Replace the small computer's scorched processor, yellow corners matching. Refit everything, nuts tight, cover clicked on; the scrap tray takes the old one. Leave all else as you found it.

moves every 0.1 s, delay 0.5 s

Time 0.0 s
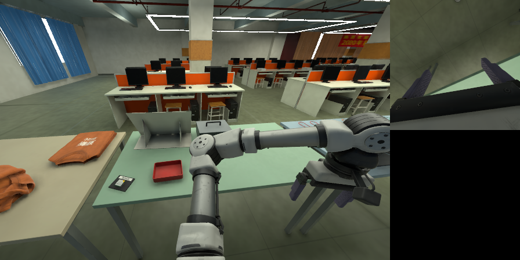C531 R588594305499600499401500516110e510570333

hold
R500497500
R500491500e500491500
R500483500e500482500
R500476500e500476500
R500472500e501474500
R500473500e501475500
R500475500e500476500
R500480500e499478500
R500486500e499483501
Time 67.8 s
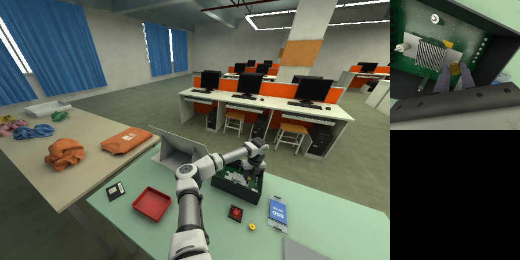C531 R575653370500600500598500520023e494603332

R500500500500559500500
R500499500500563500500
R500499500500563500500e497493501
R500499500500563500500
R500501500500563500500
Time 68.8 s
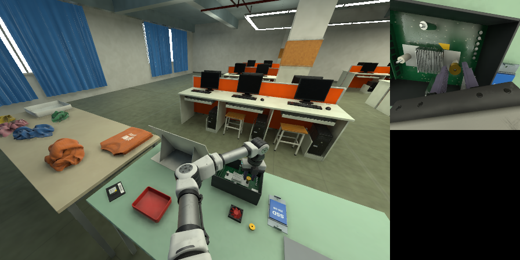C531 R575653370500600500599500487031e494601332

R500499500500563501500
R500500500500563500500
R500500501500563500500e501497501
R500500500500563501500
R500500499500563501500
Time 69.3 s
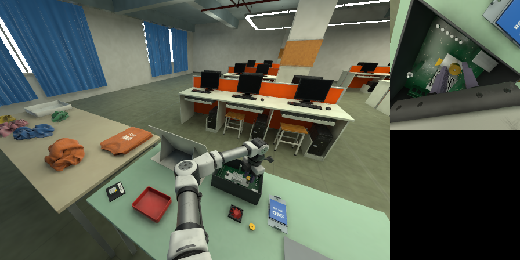C531 R575653370500600500520500402031e493598333

R500500499500563500500
R500500500499563500500
R500500501500563501500e500497500
R500500500500563501500
R500500500500561500469
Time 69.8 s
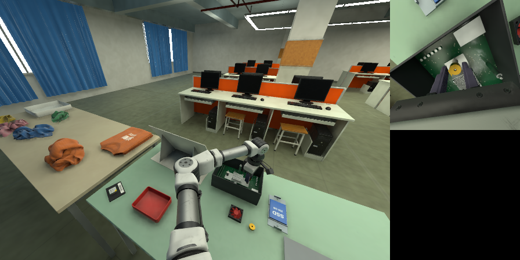C531 R575653370500600500420500439031e493595333

R500499500500550500500
R500500500500536500500
R500500500500519500500
R500500500500507500500
hold
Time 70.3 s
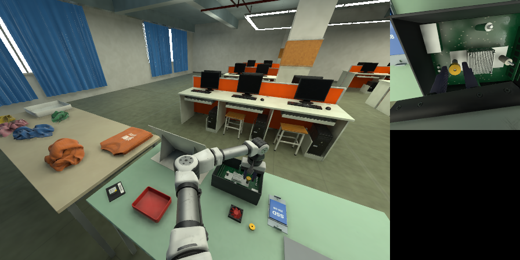C531 R575653370500600500411500546031e493592333

hold
hold
hold
R500500500500475500500
R500500500500450500500e502507500
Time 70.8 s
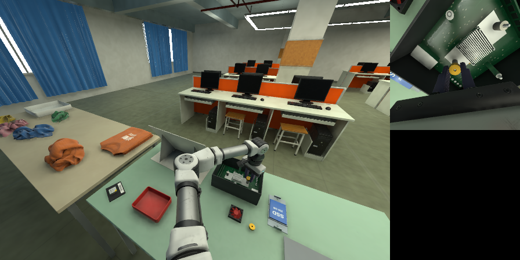C531 R575653370500600499448501585024e493591334

R500500500500438500500
R500500500500437500500
R500500500500437500500
R500500500500437500500
R500500500500437499500
R500500500500437499500
R500500500500437500500e501508499
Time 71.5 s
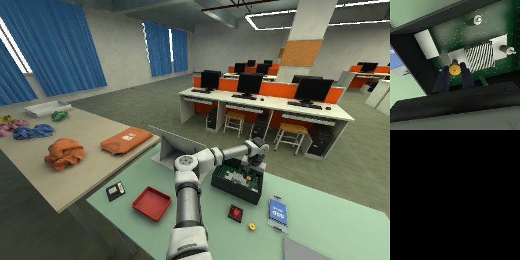C531 R575653370500600500411500545024e493593333

R500500500500437500500
R500500500500437499500
R500500500501437499500
R500501500501437500500
R500501500500437500500
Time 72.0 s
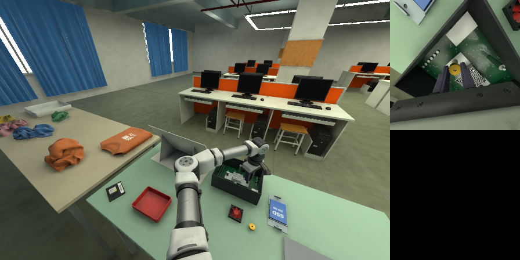C531 R575653370500600499421499439024e493594333

R500501500500437500500e502509499
R500501500500437500500
R500501500500437500500
R500501500500437500500
R500501500501437500500e501510498
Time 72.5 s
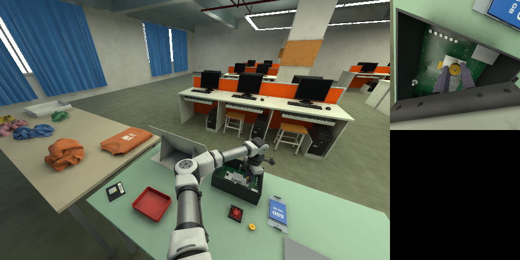C531 R575653370500600499520499402024e494597333

R500501500501439500510
R500501500500450500507
R500501500500468500500
R500501500500505500500
R500500500500540500500
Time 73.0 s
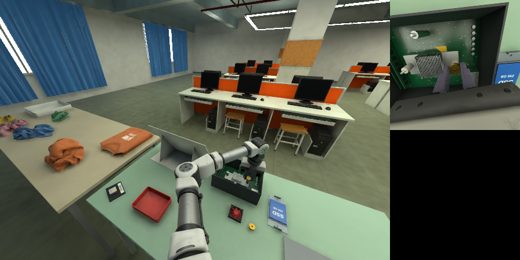C531 R575653370500600499597500476024e494601332

R500499500500559500500
R500499500500563500500e498494501
R500500500500563500500
R500500500500563500500
R500500500500563500500
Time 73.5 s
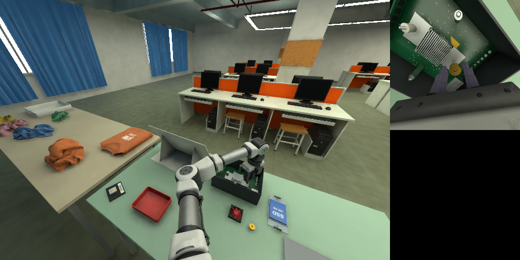C531 R575653370500600499592501538031e495604332

R500500500500563500500
R500499501500563500500
R500500500500563501500e501495501
R500500500500563501500
R500500500500563500500
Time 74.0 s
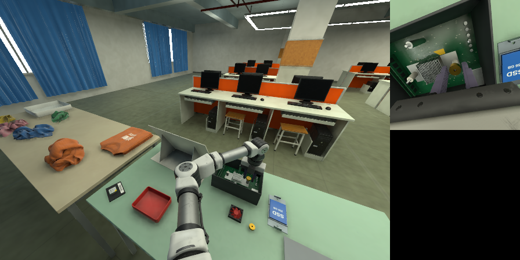C531 R575653370500600500584500445031e494599333

R500500500500563500500
R500500500499563500500e499496500
R500500500500563501500
R500500500500563501500
R500500500500563500500e499498500
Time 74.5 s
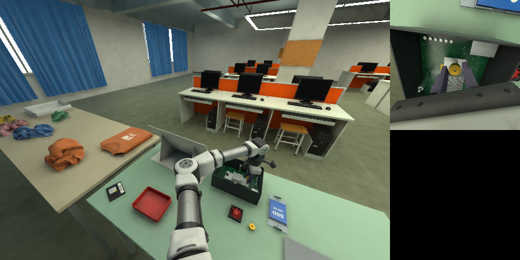C531 R575653370500600500476500403031e493596333

R500500500499563500500
R500500500500563500500
R500500500500561501469
R500500500500550501500
R501500500500536500500
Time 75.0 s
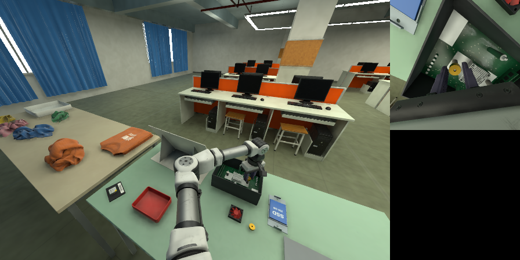C531 R575653370500600500402500480031e493593333

R500500500500520500500
hold
hold
hold
hold
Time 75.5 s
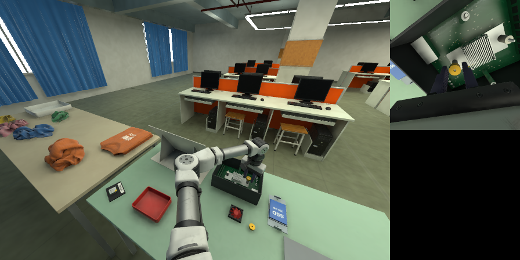C531 R575653370499600499434500575031e493591334

hold
R500499500500475500500e499506499
R500499500500450500500
R500499500500438499500
R500499500500437499500
R500499500500437500500
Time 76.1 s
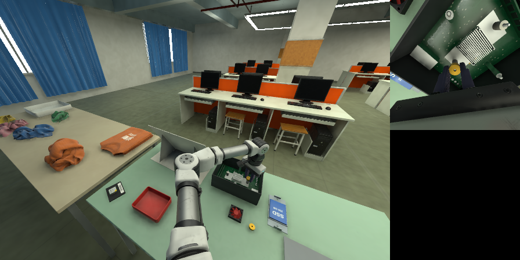C531 R575653370500600499448500586022e493591334

R500499500500437500500
R500498500500437500500
R500498500500437500500e500507499
R500498500501437500500
R500498500501437500500
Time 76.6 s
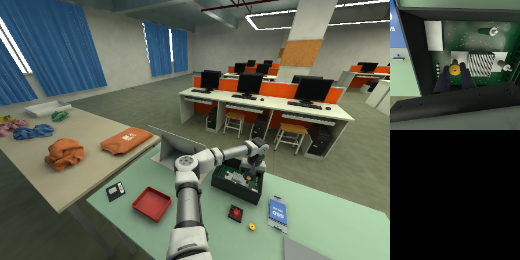C531 R575653370500600499401500513022e493593333

R500498500501437499500
R500498500501437499500
R500498500501437499500
R500497500500437500500
R500497500500437500500e501507499
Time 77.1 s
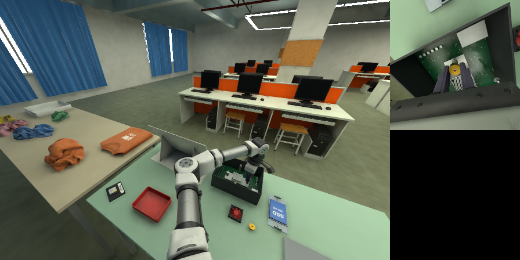C531 R575653370499600499436499423022e493595333

R500497500501437500500
R500497500501437500500
R500497500501437500500
R500497500501437500500e500508498
R500497500501437500500
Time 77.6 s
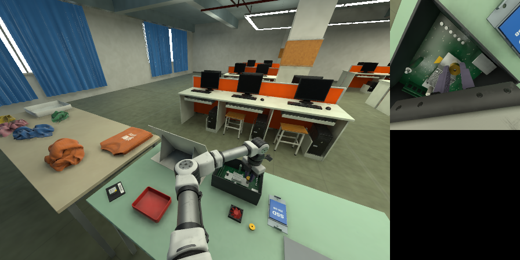C531 R575653370500600499551499414022e493597333

R500496500501437500500
R500496500501436500500
R500496500501437500500
R500496500501437500500e503510498
R500500500500437500500e504513497
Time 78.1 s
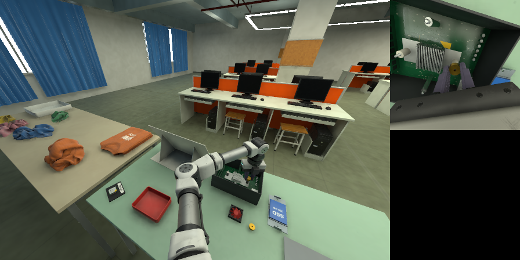C531 R575653370500600499600500509022e494601332

R500502500499441500500
R500500500500462500500
R500500499500485500500
hold
hold
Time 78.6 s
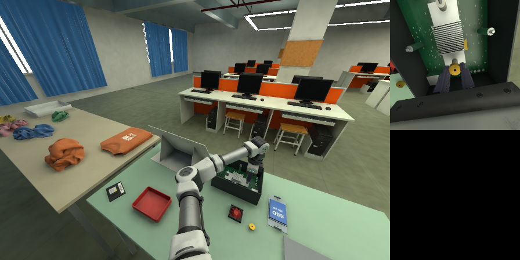C531 R576651371500600500535500594022e495605332

R499495500
R500489500
R500479498
R501472494500502500500
R501470484500507500500e493479504
R502474473500512500500e489470505
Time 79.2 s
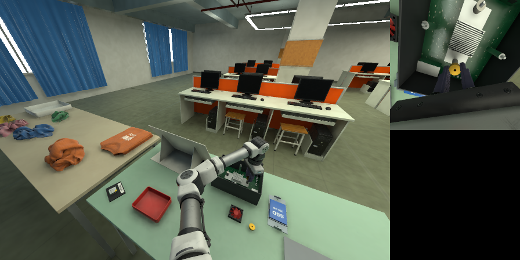C531 R575652370500600500490500600022e496608331

R504482458500517500500e482467503
R505491447499520500500e486473502
R504500441499521500500
R504507441499521500500e492495499
R505514442499521500500e498492500
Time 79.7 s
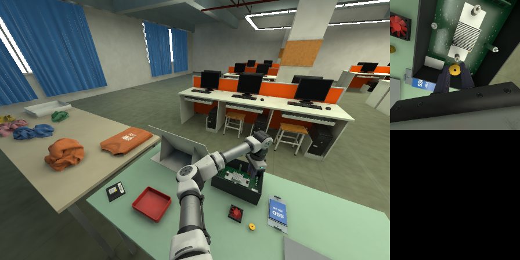C531 R576641367500600500494500600022e495602332

R505519443499521500500e501499500
R504527446499521500500
R504531450499521500500
R504538456499520500500
R503542465500518500500
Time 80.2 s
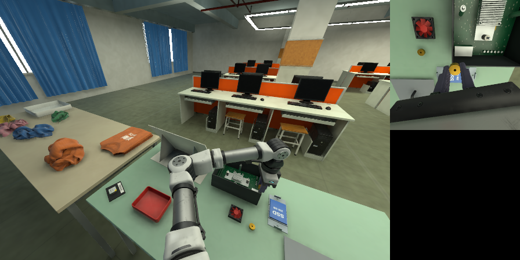C531 R577637342500600500528500596022e489592333

R501542478500513500500e505526496
R501537488500508500500e502528495
R500527496
R500516499
R500507500
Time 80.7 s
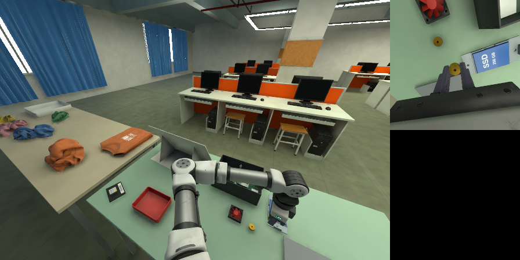C531 R580652315500600499561501579022e491597333

hold
hold
R500503500500500500512
R500502500
R500501500
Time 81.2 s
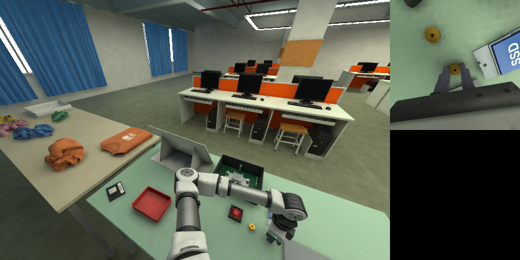C531 R580667309500600500571501571022e492607331

hold
hold
hold
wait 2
R500496500
R500490500500500500494
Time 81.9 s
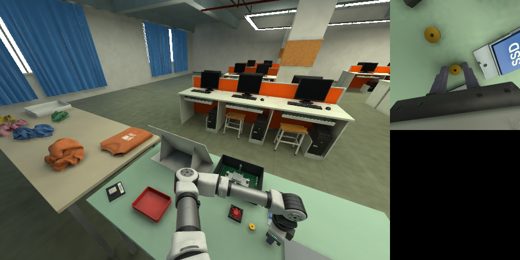C531 R580668309500600500571500571034e492607331

R500481501
R500473504
R499465513
R499461523
R498463534
R497468542
R496475549
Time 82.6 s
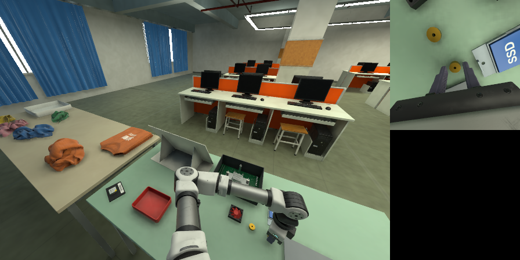C531 R580664309500600500571500571031e492605331

R496481552e494491500
R496486553
R495491554
R495496555
R496501554
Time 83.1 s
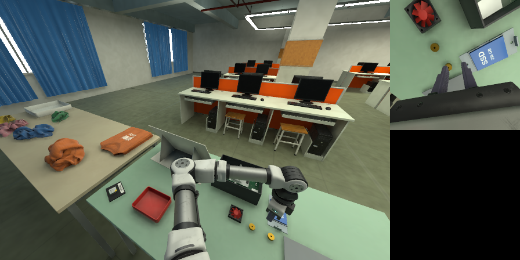C531 R579646322500600500571500571028e490594333

R497506551
R497512545
R497517533
R498521520
R500518510
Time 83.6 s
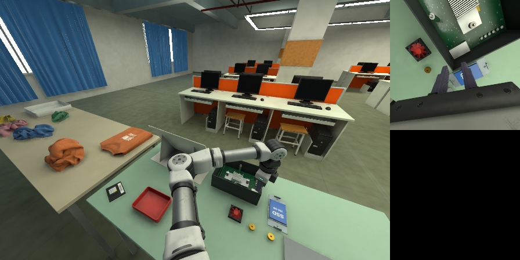C531 R577639350500600499571501571028e489590333

R500513503
R500507500
hold
hold
hold
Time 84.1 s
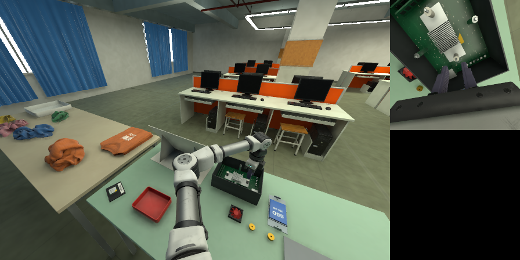C531 R575646370500600499571501571028e493591333

R500504500
R500509500
R500515500499500500500
R500518500
R501517500
R501514500500500500494
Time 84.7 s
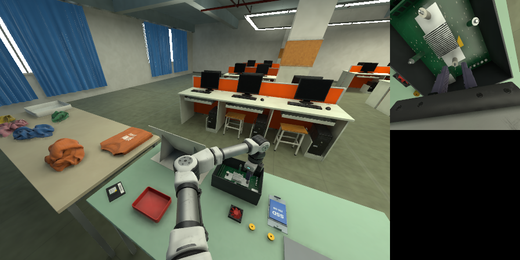C531 R575649370500600500571500571028e493593333

R500509500
hold
hold
R500500500500500500494
hold
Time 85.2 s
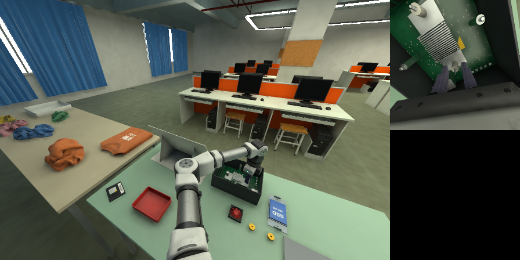C531 R575656370500600499571501571028e493596333

R500500500500500500494
hold
R500500500500500500495
hold
hold
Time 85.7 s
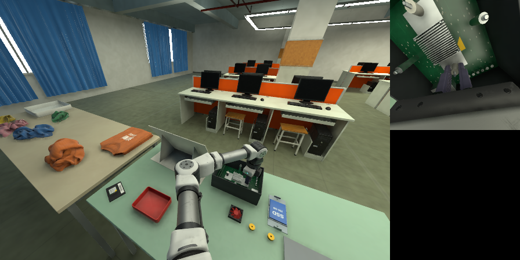C531 R575659370500600499571501571016e494597333

R500495500
R500489500
R500478500
R500470499e501489502
R500464498
R500465494
R499470483500501500500
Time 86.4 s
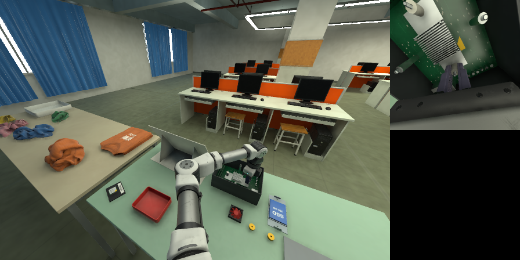C531 R575658370500600499571501571013e494597333

R499478471500503500500
R498486457500504500500
R498493448499505500500
R497501443499505501500
R497506441499505501500
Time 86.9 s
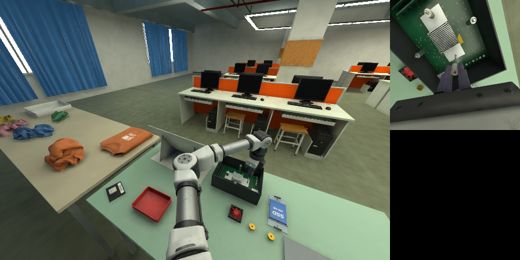C531 R575641369500600499571500571013e493590334

R498511441499505500500e494511498
R498513442499505500500e496515498
R497516443499506500500
R498519444499506500500
R498524445499505500500
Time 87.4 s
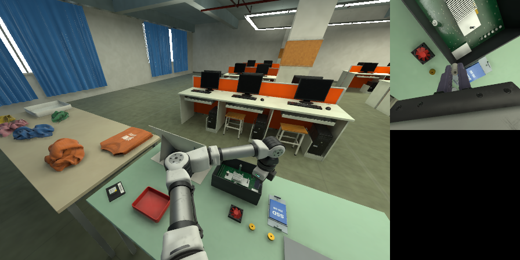C531 R574637344500600500576500565013e486588333

R498526447499505500500
R498530452500505500500
R498534458500504500500
R498535470500503500500
R499533483
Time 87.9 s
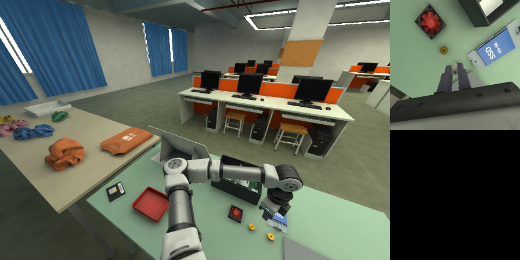C531 R573645315500600499582500557013e484595332

R499525493
R500516498
R500507500
hold
hold
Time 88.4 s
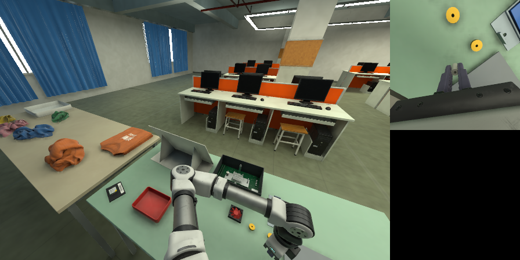C531 R572659295500600500586500552013e489603331

R500502500500500500513
R500501500
R500500500
hold
hold
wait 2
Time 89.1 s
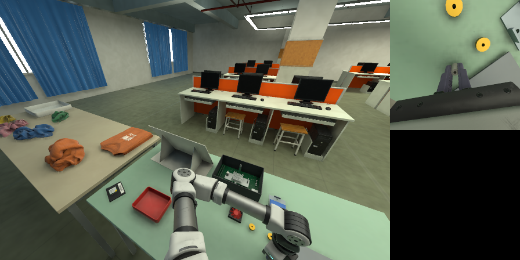C531 R572666293500600500586500551013e489606330

hold
R500495500
R500489501
R500480502
R499473504e499491502
R497469515
R493470528
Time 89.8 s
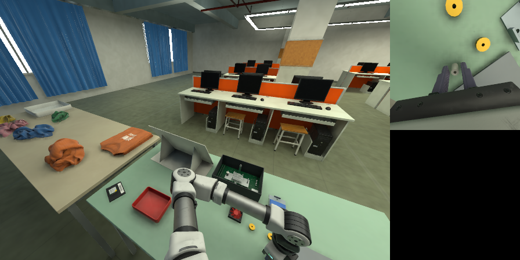C531 R572666293500600500586500551026e489606330

R490473541
R488477549
R487481554
R487484555
R486488555e483494495
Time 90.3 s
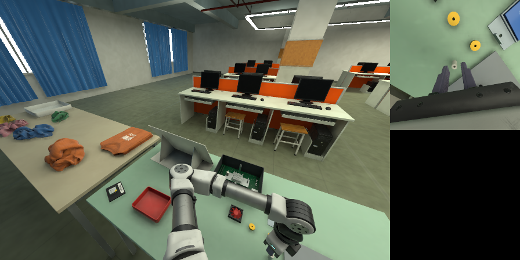C531 R571654298500600500586500551026e488602331

R486490556
R486492557500500500500
R486493557
R486496556
R486498556
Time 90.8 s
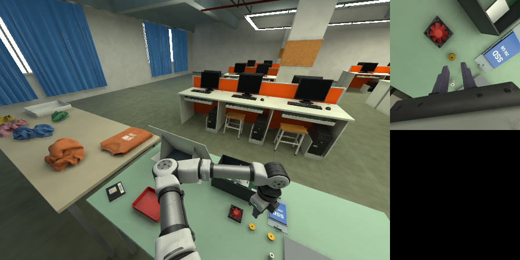C531 R565643323500600499586500551026e476593329

R487500557
R487502557
R488506553
R489510548
R491515537e511508503
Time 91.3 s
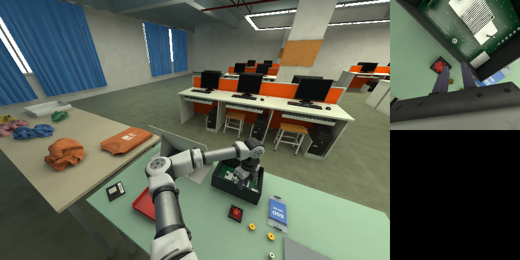C531 R557640353500600498586501551026e471590328

R494518524
R498518512
R500513504501500501500
R501507500
hold
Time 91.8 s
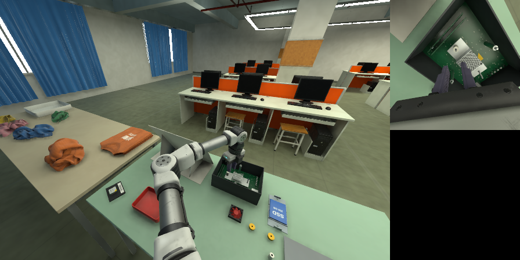C531 R551642380500600498586501551026e475589330

hold
hold
R500505500
R501510500
R501516500
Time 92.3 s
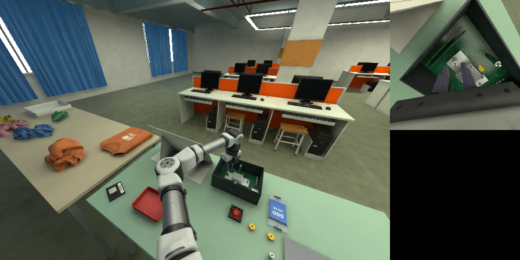C531 R550649384500600499586501551026e478592330

R500518500
R500517500
R500514500500500499494
R500509500
R499504500
R500501500
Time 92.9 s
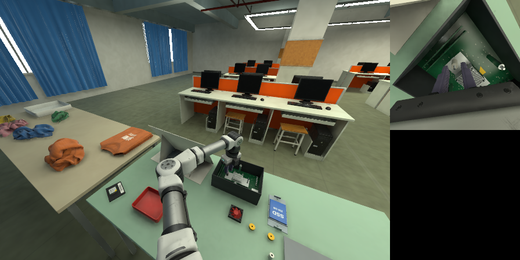C531 R550654384500600499586501551026e478594330

R500500500500500500494
hold
R500500500500500500495
hold
R500500500500500500495
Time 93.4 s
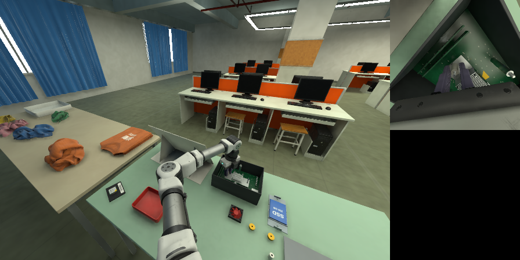C531 R550659384501600499586500551020e478597330

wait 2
R500496500
R500490500
R500479500
R500470500
R500465499
R499465495
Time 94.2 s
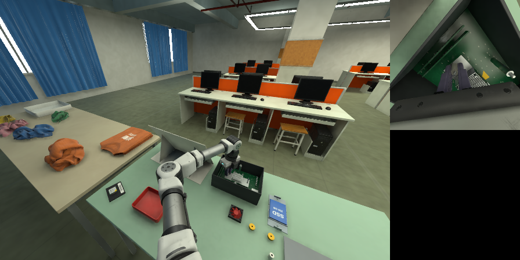C531 R550659384501600499586500551013e478597330

R498470485
R496476475
R493486462
R491492452e472502489
R491500445e471508487
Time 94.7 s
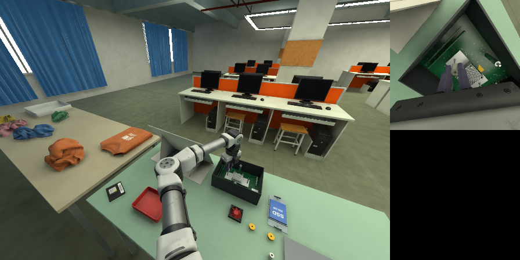C531 R550647384500600499586500551013e477591330

R491505444e474509487
R491510444e477509487
R491514445e479512487
R491517446
R491520446
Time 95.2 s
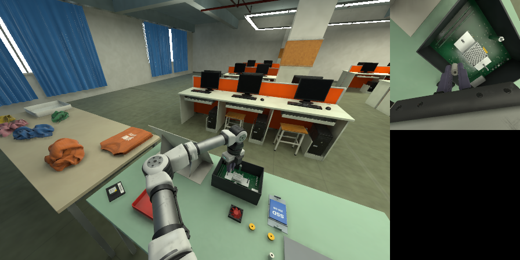C531 R547636369500600500586500551013e468587327

R491524448
R491527450
R492531455
R494535461
R496535473e494521490
